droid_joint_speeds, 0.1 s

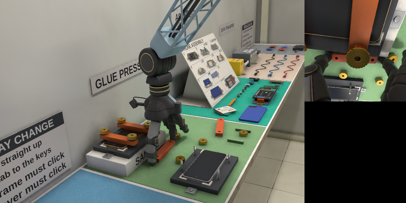R joints -19 37 -10 101 9 43 70, 720 133 864, -1 0 -100, 41 -91 0, 132, tips 0 -78 176, 30 124 157, 0 77 178, -30 121 160. Torso joints 434. Base. Camera 33 704 1334, 74 -58 -34, -64 -77 -7

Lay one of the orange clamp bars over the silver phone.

[0.00, 0.00, 0.00, 0.00, 0.00, 0.00, 0.00, 0.28, 0.000, 0.000, 0.000, 0.000, 0.000, 0.000, 0.000, 0.031, -0.001, 0.000, 0.000, 0.000, 0.000, 0.000, 0.000, 0.00]
